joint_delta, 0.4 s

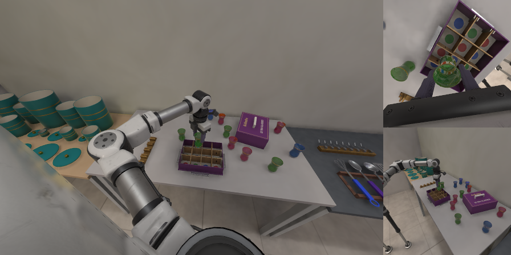R joints -80 96 86 102 84 92 1, 683 243 143, 0 1 -100, -40 -92 -1, 50. Torso joints 627. Base. Camera 244 41 627, 66 37 -65, 49 -87 0

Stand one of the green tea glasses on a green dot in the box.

R398501485662483495438492 B500500500
